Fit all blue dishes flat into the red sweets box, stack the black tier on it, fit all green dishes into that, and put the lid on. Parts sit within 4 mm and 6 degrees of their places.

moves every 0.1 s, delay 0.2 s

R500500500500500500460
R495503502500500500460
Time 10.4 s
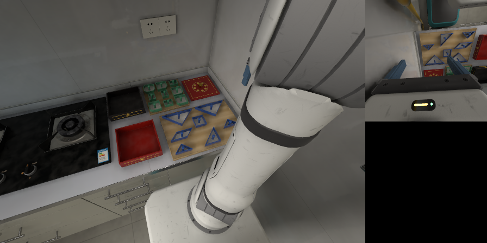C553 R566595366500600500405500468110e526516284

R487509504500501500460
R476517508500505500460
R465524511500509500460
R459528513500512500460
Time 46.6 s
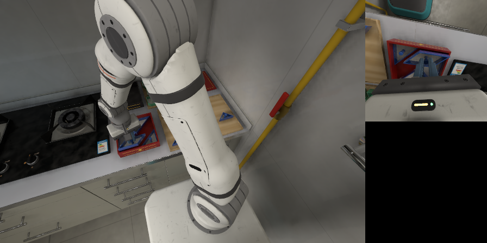C553 R443659343500600500417500445011e488526307

R500511500
R500511500
R500511500
R500510499
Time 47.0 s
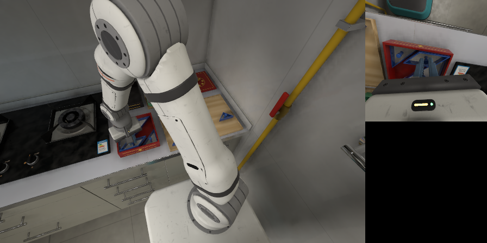C553 R443663343500600500417500445011e486528309

R500509498
R500506498
R500504499
R501503500
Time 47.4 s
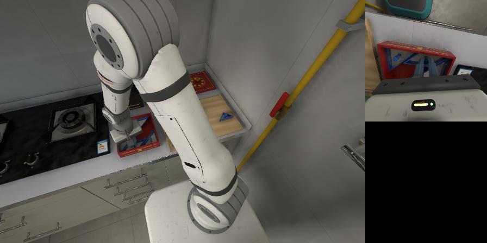C553 R443668343500600500417500445011e483530311

hold
hold
R500500500
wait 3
R500500500500500500510
R500500500500500500509
hold
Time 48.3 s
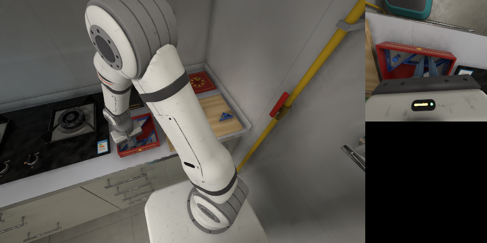C553 R443669343500600500417500445012e482531312

hold
R500496500
R500489500
R507482501500501500500
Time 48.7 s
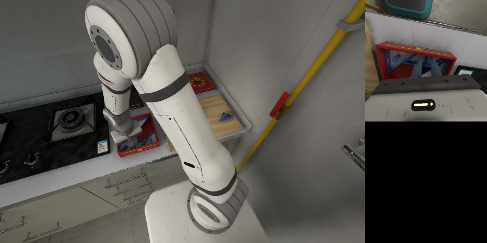C553 R443669343500600500417500445021e482531312

R522478503500504500500
R536480506500507500500
R545487508500509500500
R548494509500510500508
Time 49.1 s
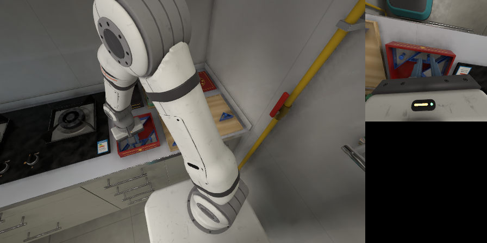C553 R447662343500600500415500447021e489527308

R549497509500510500500
R550498508500510499500
R550498508500510499500
R548498509500510499500
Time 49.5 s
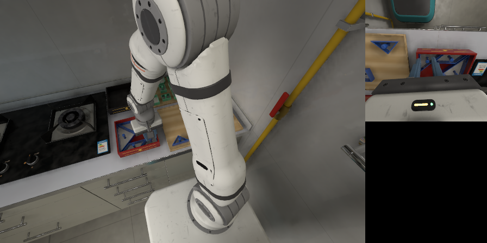C553 R467659347499600500409499459029e501522306

R545498509500509499500
R538499507500507499500
R527499505500504499500
R516500503
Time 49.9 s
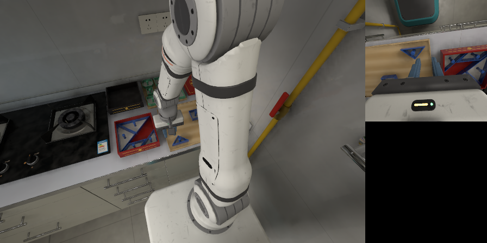C553 R487658351499600500404499473029e510520305

R507501501
R501503500
hold
R500501500
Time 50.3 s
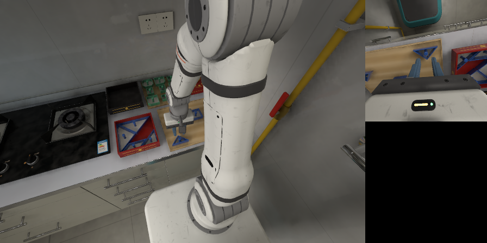C553 R495658352500600500403500476029e513520305

hold
hold
hold
R501506498
R501513496
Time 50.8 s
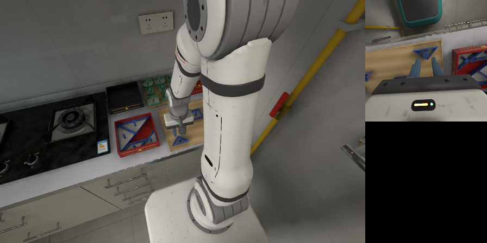C553 R495658352500600500403500476029e513520306

R501519496
R501520497
R501516498
R501509499
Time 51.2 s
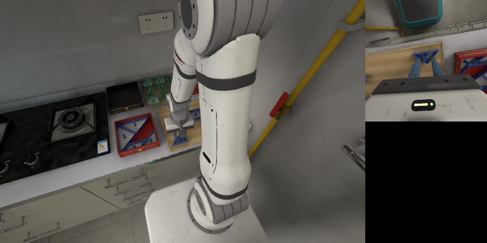C553 R496664350500600500403500476029e511522310

R500504500
hold
hold
R500500500500501500479
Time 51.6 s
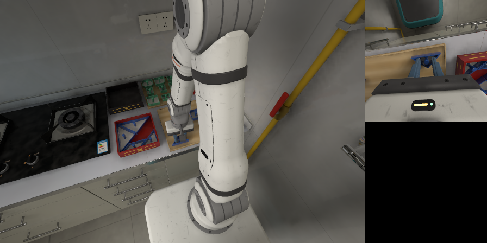C553 R496668350500600500403500476029e509524315

hold
hold
hold
hold
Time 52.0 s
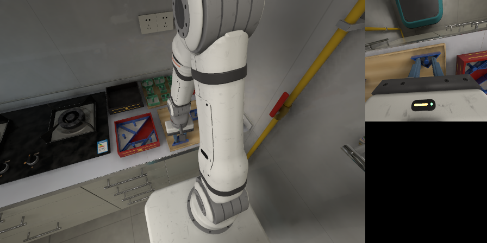C553 R496668350500600500403500477024e509524315

hold
R500498500
R500489500500500500495
R499479501500499500500
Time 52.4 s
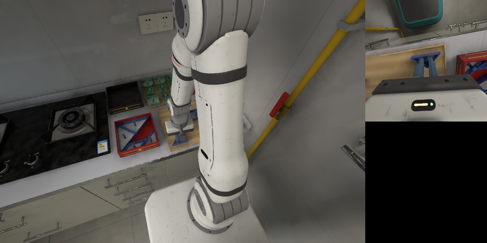C553 R496668350500600500403500477012e509524315

R493473504501494500500
R486475508500489500500
R483483510500485500500
R485490511500482500500
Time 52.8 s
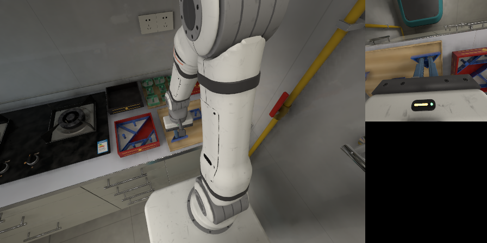C553 R494659352500600500404500471012e512521308

R485494510500481500500
R485496510500481500500
R485498510500481501500
R485499510500481501500
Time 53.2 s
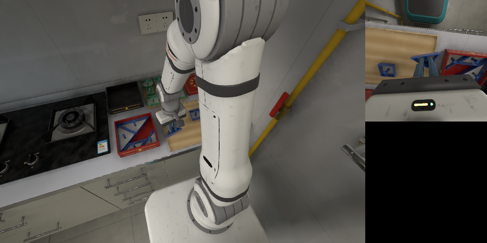C553 R487655356500600500415500447012e511520306

R485499510500481500500
R485499510500481500500
R485500510500481500500
R485500510500481500500
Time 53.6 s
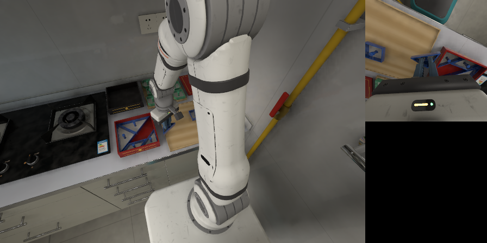C553 R482655360500600500431500428012e508522309

R484500510500481500500
R484499510500481500500
R485499510500481500500
R485499510500481501500
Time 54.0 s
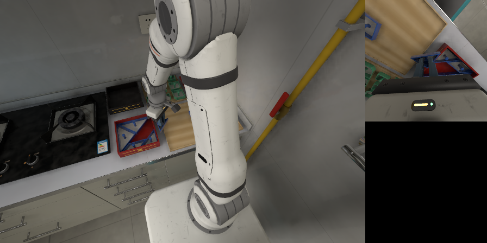C553 R474655365500600500457500410012e504524312

R485500510501481501500
R485500510501481500500
R485499510500481500500
R485500510500481500500
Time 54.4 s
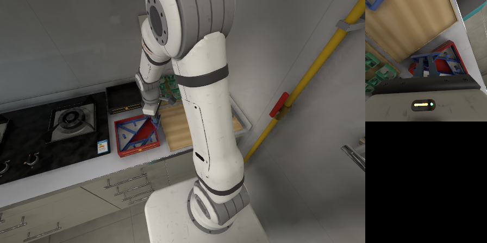C553 R468655369500600500484500401012e501525315

R484501510500481500500
R483502511500482500500
R485504510500487500500
R489506508500492500500
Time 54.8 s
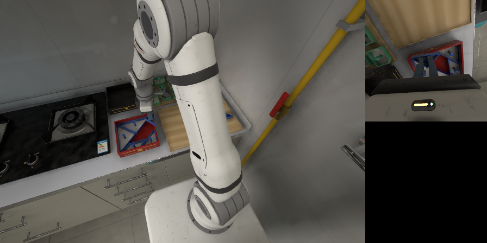C553 R461655373500600500513500401012e497528319

R494506504
R497504501501499501500
hold
R501501500500500500500
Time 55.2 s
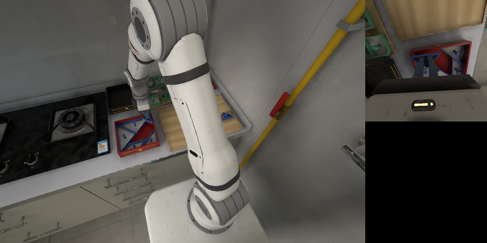C553 R457657376500600500523500403012e493531322

hold
R500500500
hold
hold
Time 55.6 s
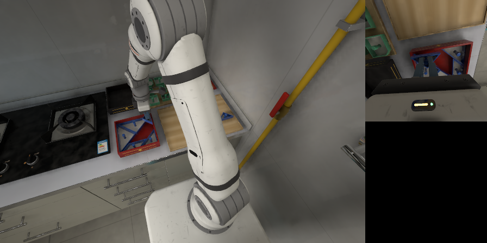C553 R457658376500600500523500403012e493531323

R500502500
R500504499
R500507499
R500508500500499500500
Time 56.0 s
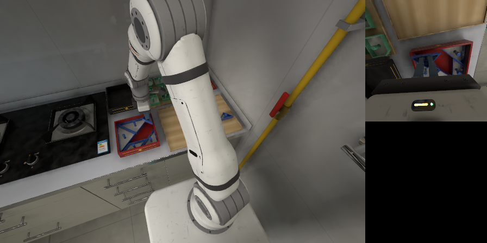C553 R457659376500600500523500403012e493531323

R500510500
R500511500
R500512500
R500511500
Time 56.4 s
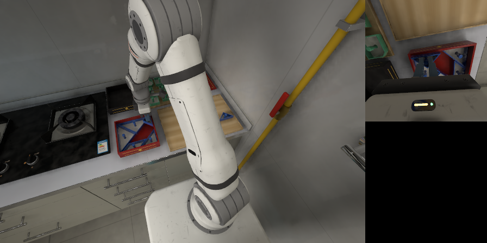C553 R457663376500600500524500403012e492533325

R501510500
R501509501
R500507501
R500505500
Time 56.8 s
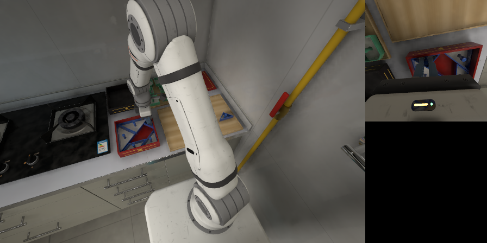C553 R457667376500600500524500403012e490535327

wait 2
R500500500
hold
R500500500500500500510
R500500500500500500509
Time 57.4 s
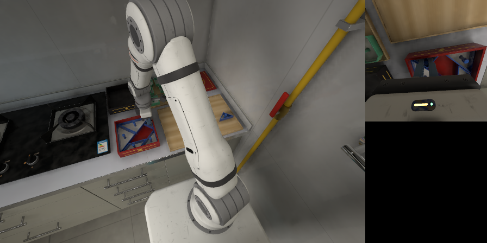C553 R457669376500600500524500403012e489536329

hold
hold
R500498500
R500489500
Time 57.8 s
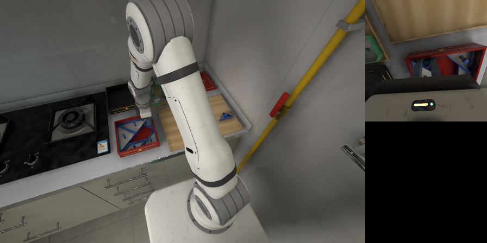C553 R457669376500600500524500403021e489536329

R503480500500501500500
R519476504500504500500
R538479509500508500500
R549486513500511500500
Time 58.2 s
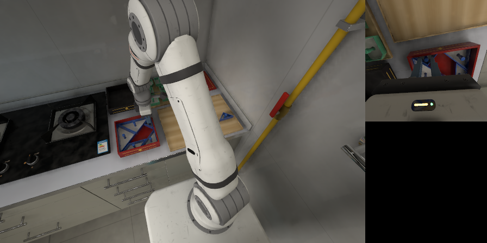C553 R458664376500600500523500403021e491534327

R552493513500512500508
R553497513500513499500
R554498513500513499500
R554498513500513499500
